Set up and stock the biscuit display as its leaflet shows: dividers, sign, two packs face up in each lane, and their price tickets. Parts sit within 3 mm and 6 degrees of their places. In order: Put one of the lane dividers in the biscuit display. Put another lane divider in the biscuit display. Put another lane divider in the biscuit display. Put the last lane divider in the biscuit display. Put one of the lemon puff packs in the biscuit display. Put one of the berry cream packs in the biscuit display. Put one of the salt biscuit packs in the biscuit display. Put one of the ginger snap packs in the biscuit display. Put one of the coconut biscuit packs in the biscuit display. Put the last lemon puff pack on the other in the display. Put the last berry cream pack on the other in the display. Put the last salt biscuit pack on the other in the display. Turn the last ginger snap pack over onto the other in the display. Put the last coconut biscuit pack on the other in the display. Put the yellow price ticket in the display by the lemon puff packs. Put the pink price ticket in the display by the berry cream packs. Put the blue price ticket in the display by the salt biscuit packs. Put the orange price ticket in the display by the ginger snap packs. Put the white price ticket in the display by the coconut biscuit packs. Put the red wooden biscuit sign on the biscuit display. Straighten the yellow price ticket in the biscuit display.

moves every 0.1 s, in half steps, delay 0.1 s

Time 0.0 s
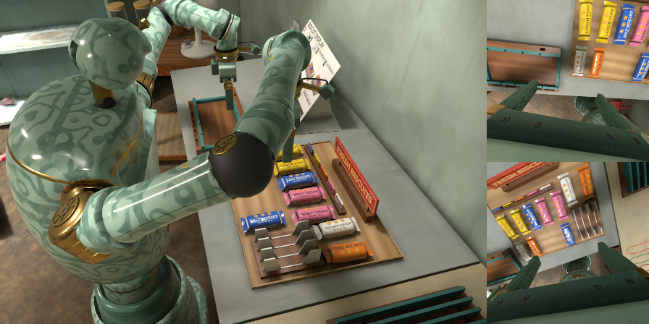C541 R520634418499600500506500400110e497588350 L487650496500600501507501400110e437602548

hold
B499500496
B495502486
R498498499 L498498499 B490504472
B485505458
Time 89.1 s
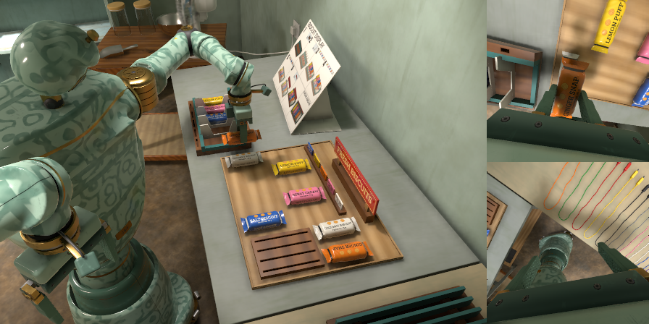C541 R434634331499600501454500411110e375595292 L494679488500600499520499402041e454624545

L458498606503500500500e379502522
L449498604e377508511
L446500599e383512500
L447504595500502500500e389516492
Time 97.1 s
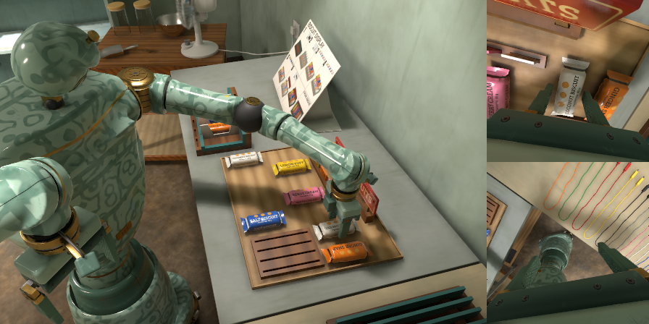C541 R434634330499600501454500411110e375596292 L559703412500600501521501402056e502639456

hold
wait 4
L498500499
hold
hold
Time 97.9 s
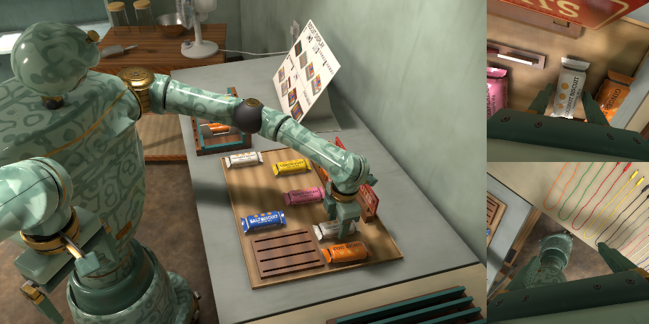C541 R434634330499600501454500411110e375596292 L559704412500600501521501402056e502639455

L499498502
hold
L499498502500500500483
hold
hold
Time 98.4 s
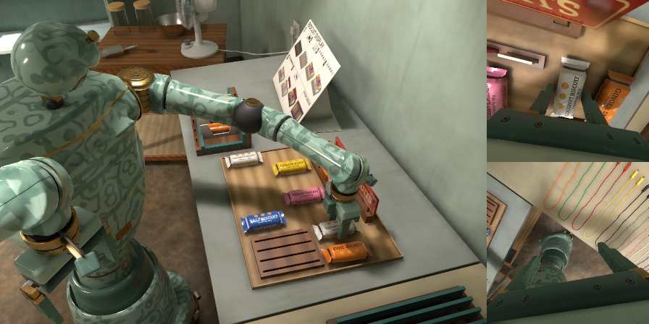C541 R434634330499600501454500411110e375596292 L559703412500600501521501402042e502639456

hold
hold
hold
L500470500
L497438500
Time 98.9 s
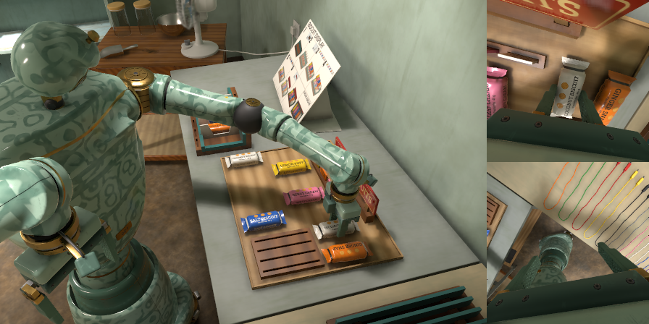C541 R434634330499600501454500411110e375596292 L559703412500600501521501402041e502639456

L491412508500502500500
L481402518500506500500e512450551
L463416540500508500500
L443440562499510502500
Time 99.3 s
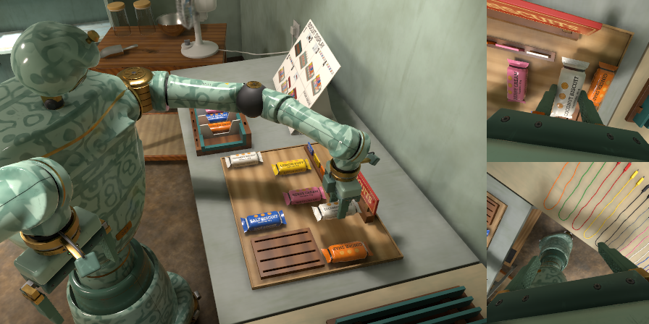C541 R434634330499600501454500411110e375596292 L556684415501600501519501402041e504631463

L431470579500512503500
L425488584500512503500
L422498584500512503500
L422500584500512503500
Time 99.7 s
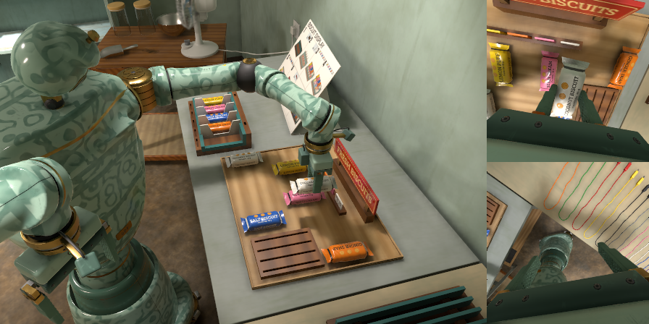C541 R434634330499600501454501411110e375596292 L542678431502600500510500401041e502627489

L424500585500510503500
L425500584500510503500
L422502584502512504500
L422502584502512504500
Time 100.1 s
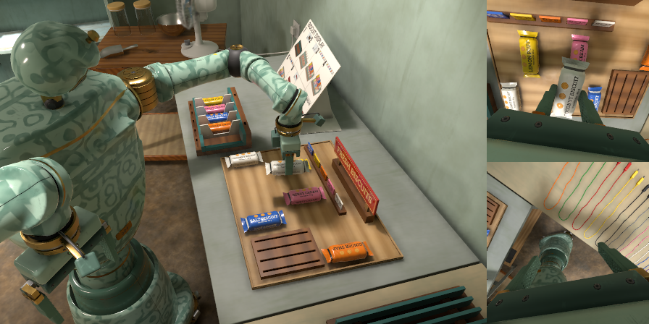C541 R434634330499600501454501411110e375596292 L525678449502600500502500400041e493627511

L427500581500510503500
L431500576500510503500
L444500561
L462500541500504503500
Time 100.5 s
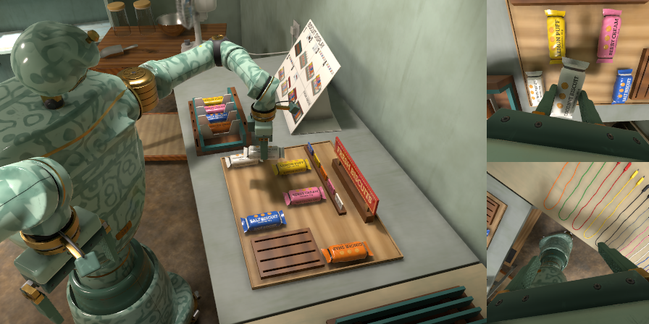C541 R434634331499600501454500411110e375596292 L510679466501600500494500400041e479627529

L479500522
hold
hold
hold
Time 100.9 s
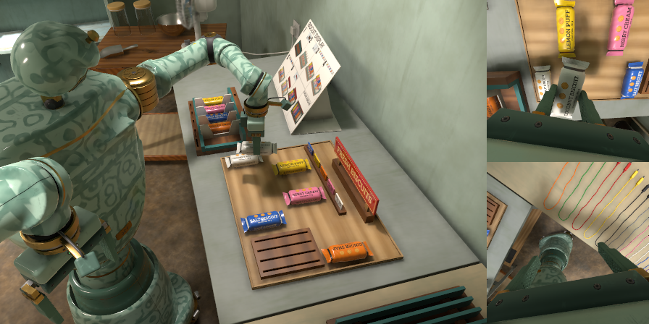C541 R434634330499600501454500411110e375596292 L507679470500600500493500400041e473626534

B500500505
B500500517
B499501534
B499501549
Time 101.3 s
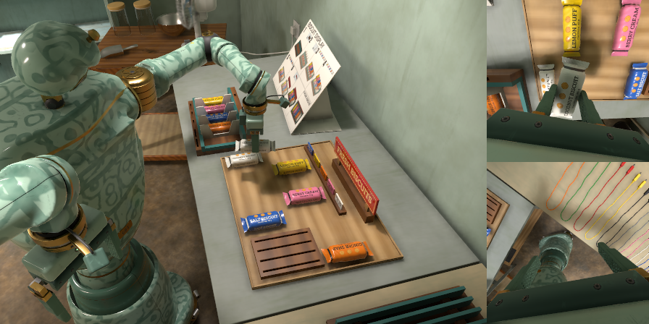C541 R438634332499600501457501410110e378596292 L505679474500600500497500400041e471626536

B499501559
B499501562
B499501557
B499501547
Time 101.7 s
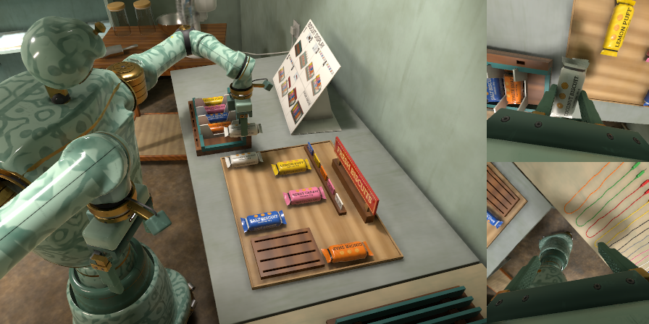C541 R453634345499600501474500404110e400596294 L495679496500600500514500401041e451626550

B500501532
B500501514
hold
hold
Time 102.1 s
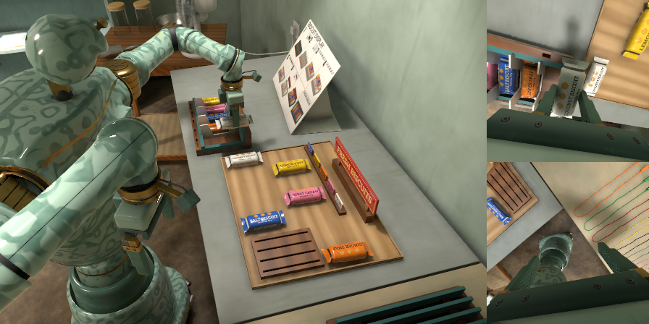C541 R459634351499600500481500402110e413596297 L489679505500600500522500402041e438626557

hold
hold
L482500511500502500500
L463500522
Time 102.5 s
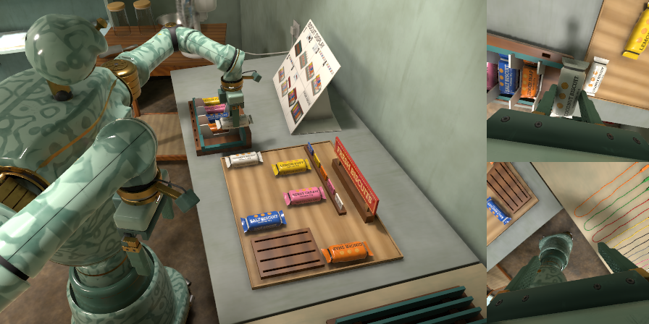C541 R459634351499600501481500402110e413596297 L489679506500600500522500402041e439626557

L452504531500504500500
L450508533500504500500
L461514526
L475518516500502500500
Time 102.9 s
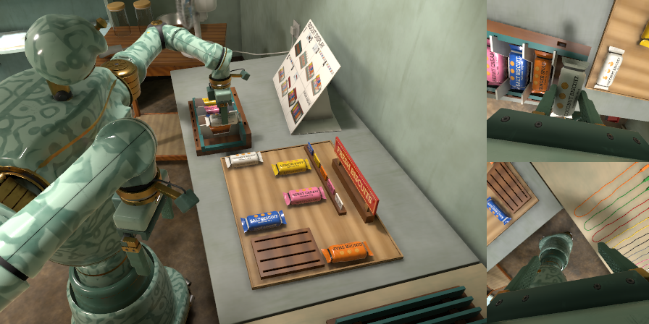C541 R459634351499600501481500402110e413596297 L479680512500600500519500402041e427625561

L487512508
L496504502
hold
hold
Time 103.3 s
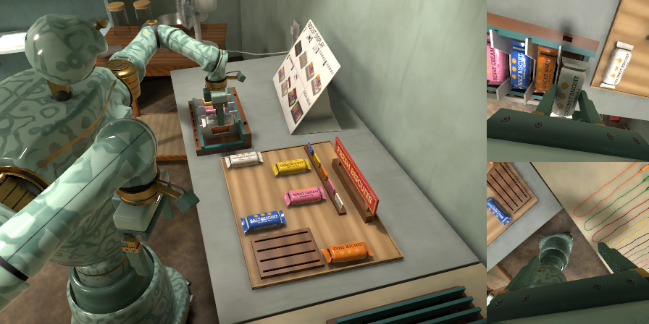C541 R459634351499600501481500402110e413596297 L476683513500600500518500402041e422625561

L502510501
L504524501503498500500
L503540500
L500550500
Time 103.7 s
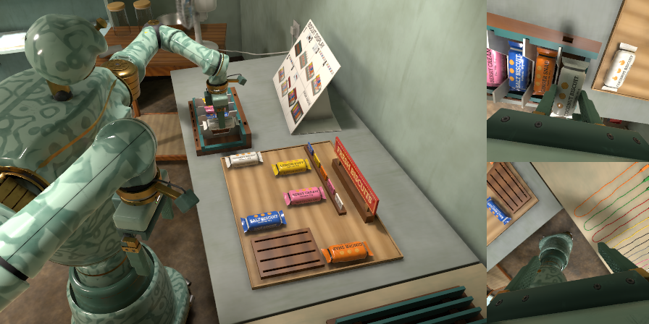C541 R459634351499600501481500402110e413596297 L477686513500600501519501402041e423625561

L500552500
L498550499
L498538499
L500526500
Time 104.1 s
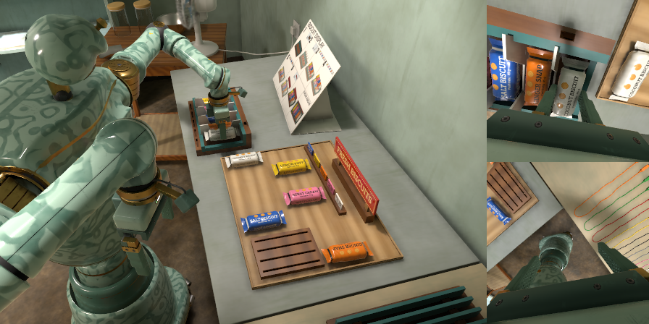C541 R459634351499600501481500402110e413596297 L477698513500600501519501402041e425626561

L500518500
L500512500
hold
hold
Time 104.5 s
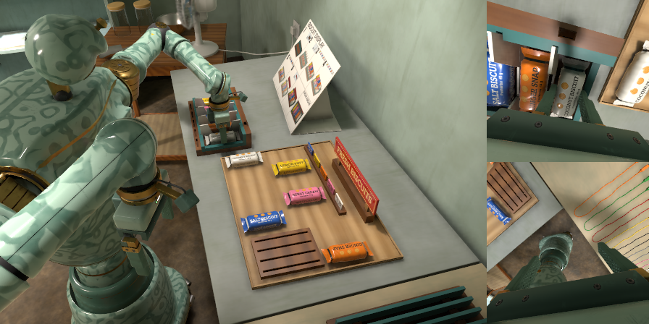C541 R459634351499600501481500402110e413596297 L477701513500600501519501402042e427626561

hold
L497502500498500499508
hold
hold
hold
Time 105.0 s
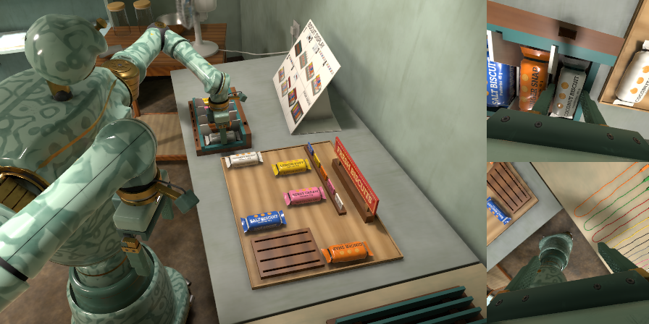C541 R459634351499600501481500402110e413596297 L477701513501600501519501402049e426626561

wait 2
L500488500
L499462502
L501432498
L504412495
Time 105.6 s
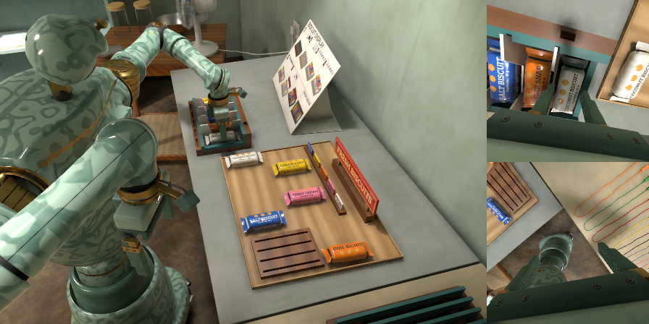C541 R459634351499600501481500402110e413596297 L477696514501600501519500402049e425626561

L522418484
L554446465
L578476449
L586496442e608512463
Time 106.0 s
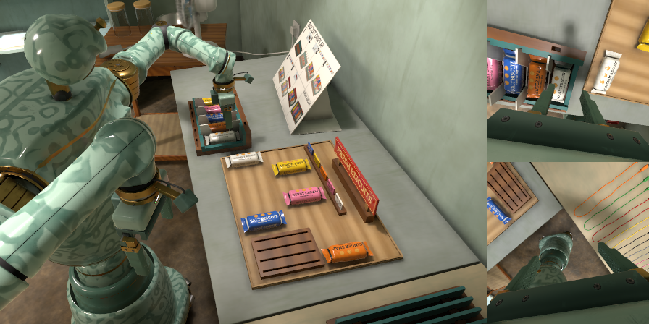C541 R459634351499600501481500402110e413596297 L485682508501600500519500402049e430625560

L586506442
L585510443500500500500
L585512443
L586512442
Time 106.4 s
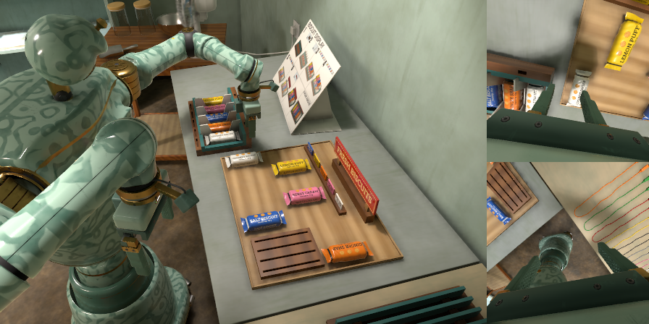C541 R459634351499600500481500402110e413596297 L504683496499600501519501402049e453628550

L586514442
L586514442
L584516445
L578522449
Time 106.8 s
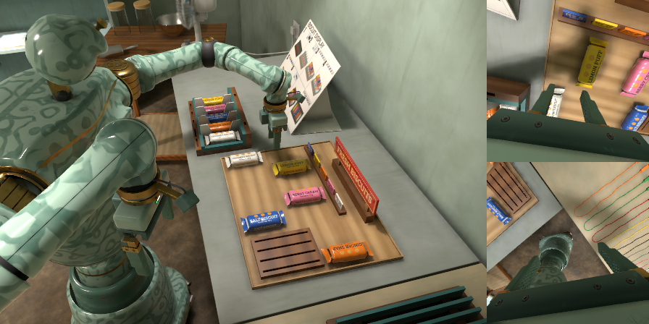C541 R459634351499600500481500402110e413596297 L523686483499600501519501402049e470631536

L563526460
L542528474
L522524487
hold
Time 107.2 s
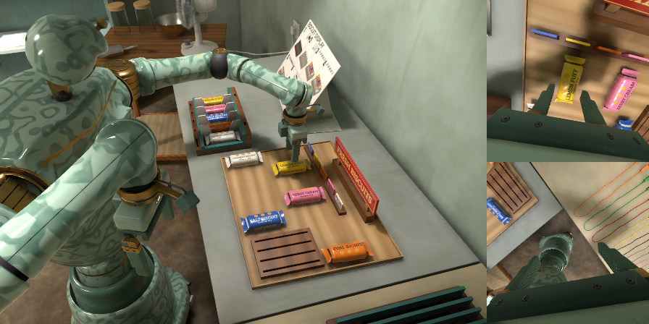C541 R459634351499600501481500402110e413596297 L535692476499600501519501402049e479634522

L501502498498502499500
hold
hold
L497516500501498498507
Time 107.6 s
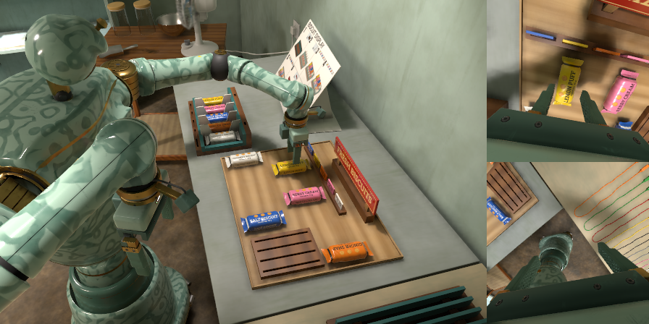C541 R459634351499600501481500402110e413596297 L535693475500600500518500402049e480635521

L493532500
L493540500
L499536502
L500528500
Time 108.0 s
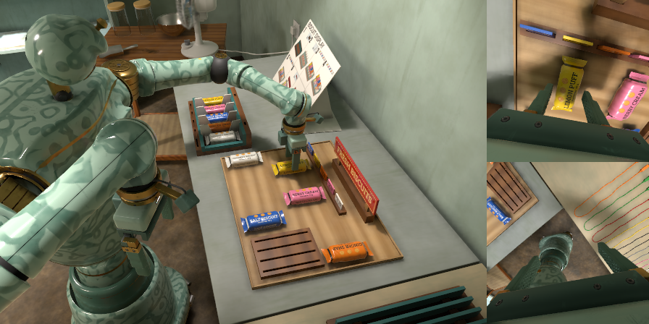C541 R459634351499600501481500402110e413596297 L534700475500600501519501402056e479638521

L498518499
L499510502
hold
hold
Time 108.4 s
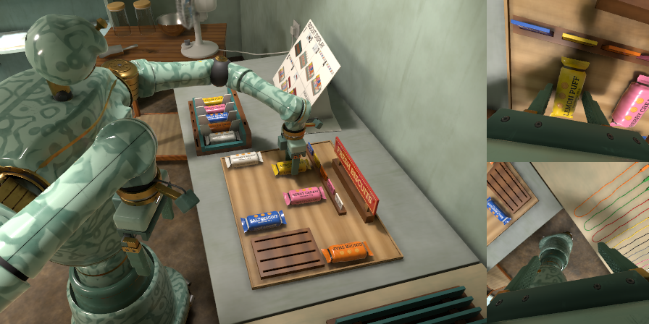C541 R459634351499600501481500402110e413596297 L534704476500600501519501402056e479640521

hold
L498498499500500500483
hold
hold
hold
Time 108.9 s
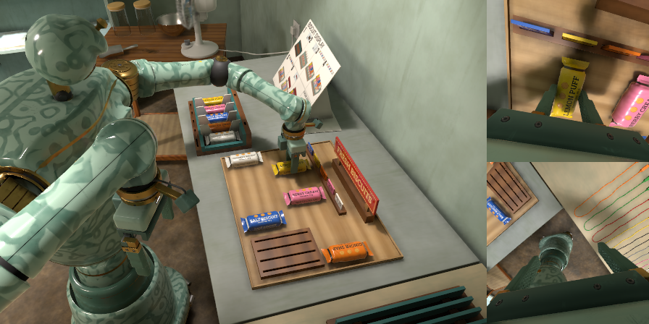C541 R459634351499600501481500402110e413596297 L534704475500600501519501402042e479640521

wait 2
L499470502
L499440502
L495416506
L490408517
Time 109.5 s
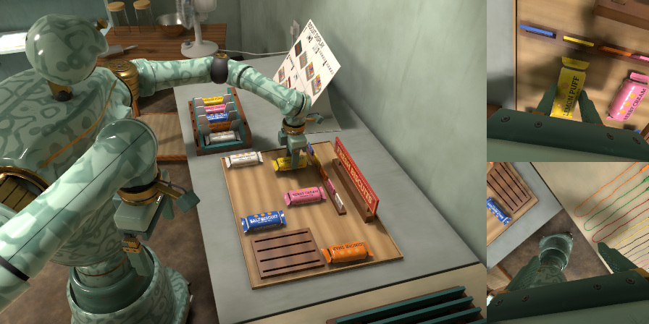C541 R459634351499600501481500402110e413596297 L534697476500600501519501402041e479637522

L479416544
L467438570
L460466590
L457486598
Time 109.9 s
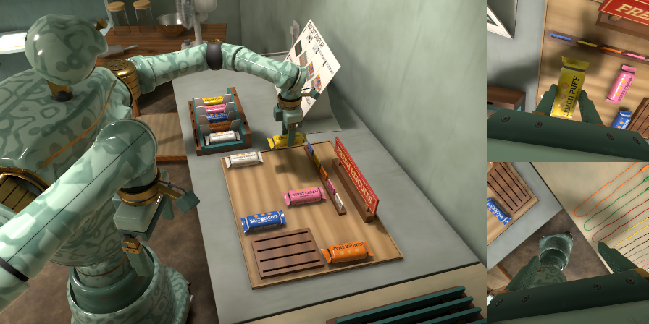C541 R459634351499600501481500402110e413596297 L530680485501600501519500402041e474629531

L456496599
L454500598
L451500598
L449500599
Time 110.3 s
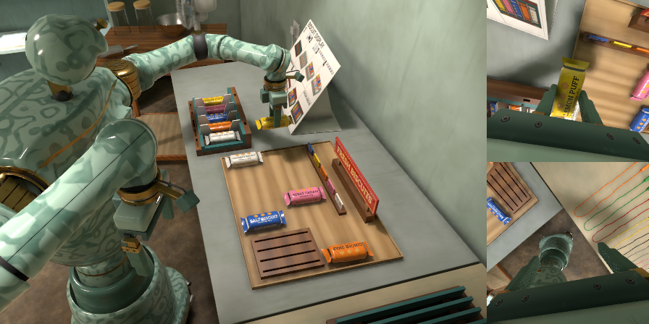C541 R459634351499600501481500402110e413596297 L521678506501600500519500402041e460628545

L447500595500500500500
L443500592
L440500590
L437500588
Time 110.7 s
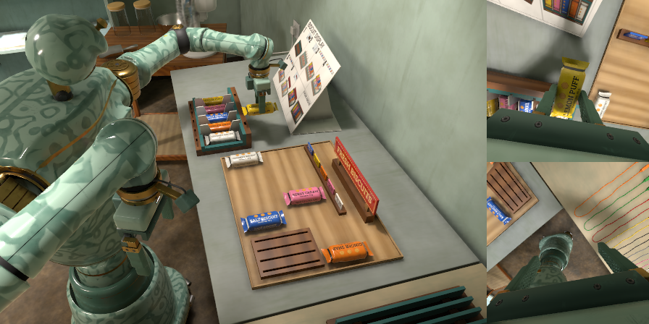C541 R459634351499600501481500402110e413596297 L509679526501600500519500402041e443627556

L434500585
L431498583
L427498578e418494513
L424500575
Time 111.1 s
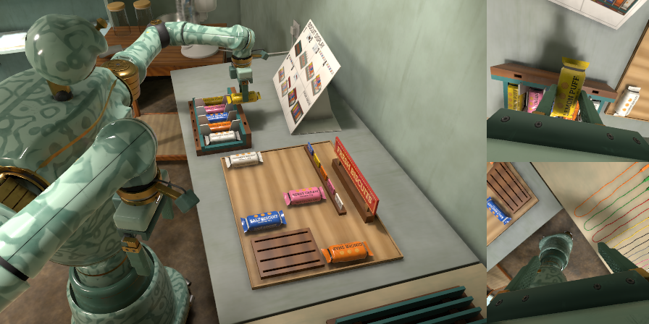C541 R459634351499600501481500402110e413596297 L495679545501600500519500402041e424624561

L422500574
L421500573
L424502568e422502494
L432506561e436508492
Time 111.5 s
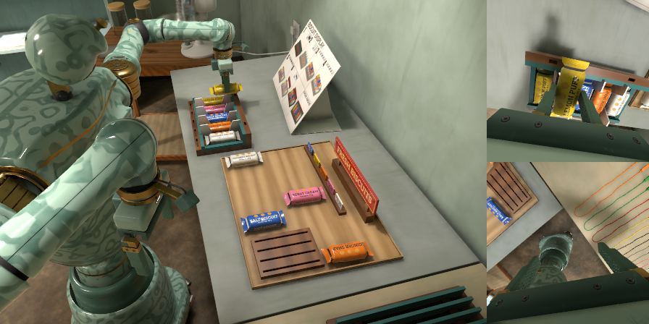C541 R459634351499600501481500402110e413596297 L478679561500600499519499402041e405623562

L448510549e453508492
L466512532
L484508515
L494502505503500500500
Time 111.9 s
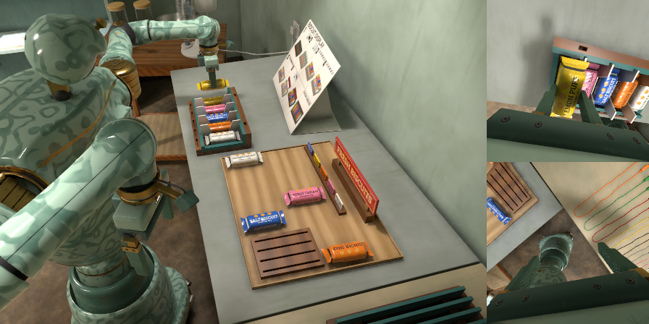C541 R459634351499600501481500402110e413595297 L466681572500600499519499402041e395625560

hold
hold
L498510499
L496522499
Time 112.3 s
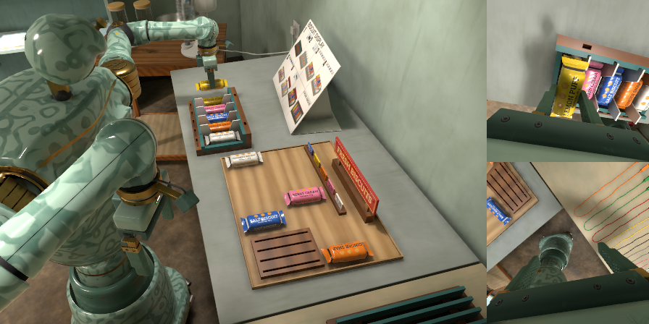C541 R459634351499600501481500402110e413595297 L465681572500600500519500402041e394625560

L496534499
L498540499502500501500
L500536500
L500526500500500500500e504512501
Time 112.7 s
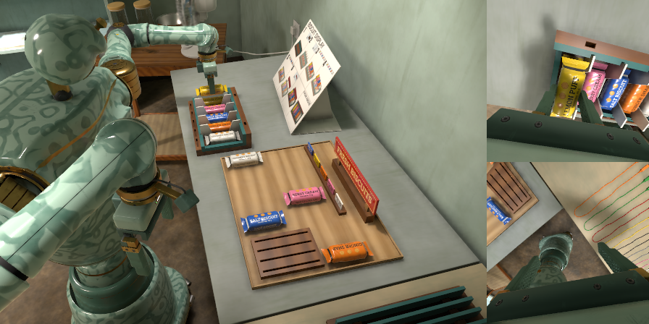C541 R459634351499600501481500402110e413595297 L465688572500600501519501402041e394626560

L500516500
L500510500
hold
hold
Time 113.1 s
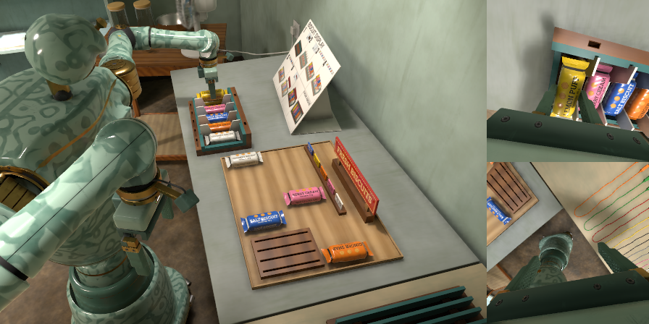C541 R459634351499600501481500402110e413595297 L465693572500600501519501402041e394627560

L497500500
hold
hold
L500500500
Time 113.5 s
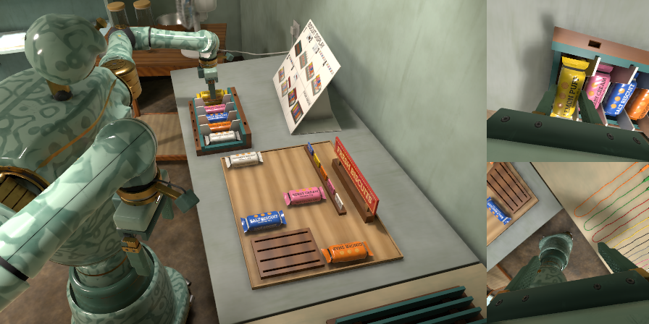C541 R459634351499600501481500402110e413595297 L465693572500600501519501402041e394627560

hold
L500502500
hold
hold
L500502500500500500508
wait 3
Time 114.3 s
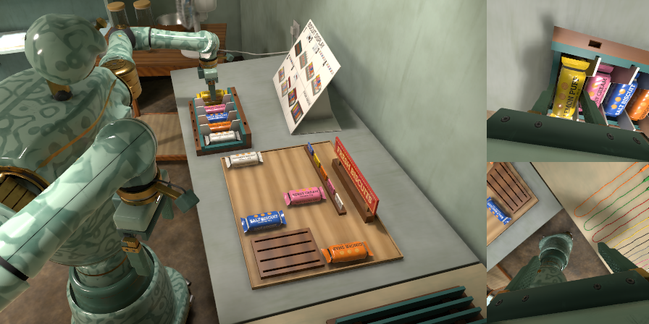C541 R459634351499600501481500402110e413595297 L465693572500600501519501402049e394627560

L498498499
hold
L500494500
L500470500
L501446496
L514442471
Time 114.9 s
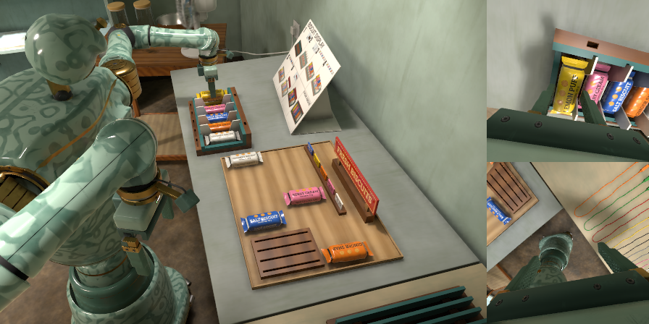C541 R459634351499600501481500402110e413595297 L465689572500600501519501402049e394627560

L532450441e526488505
L544472421e540496507
L551492411e554496508
L554502408497502500500e564500508
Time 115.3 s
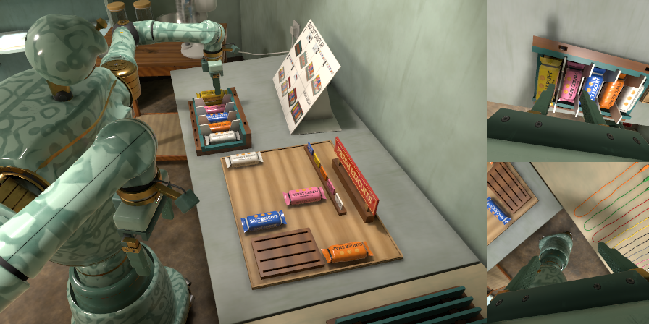C541 R459634351499600501481500402110e413596297 L473681559500600501519501402049e399624561

L551506408
L552506407
L551506408
L552504407
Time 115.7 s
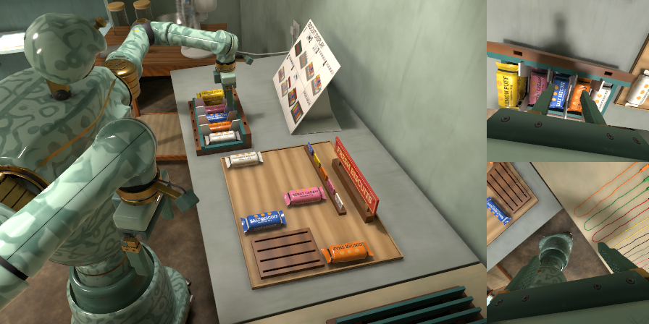C541 R459634351499600501481500402110e413595297 L484682539500600501518501402049e414624562

L553504410
L553506410
L552506407
L552504407
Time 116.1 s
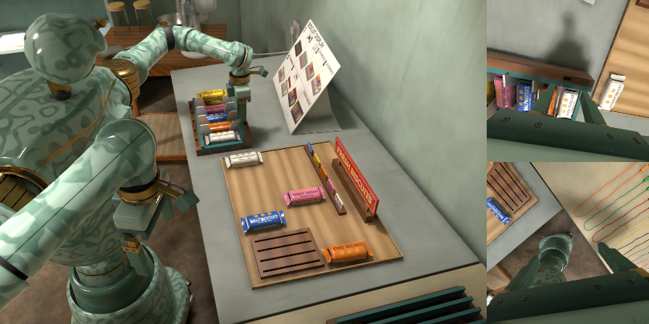C541 R459634351499600500481500402110e413595297 L496683519500600501518501402049e433626559

L552504407498502499500
L551506408
L551506411
L553504410
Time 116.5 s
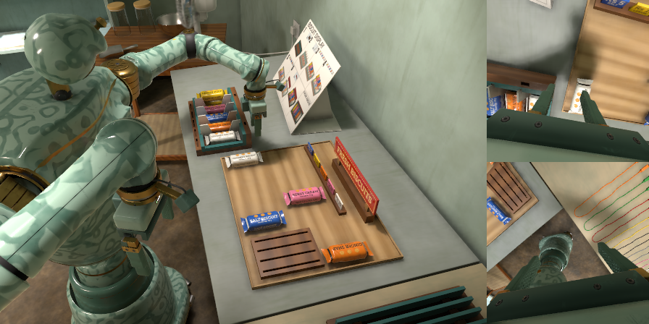C541 R459634351499600500481500402110e413595297 L508685498500600501517501402049e453629550

L552504407
L554504408e571502428
L553504410498502499500e566498425
L553504410e561502418
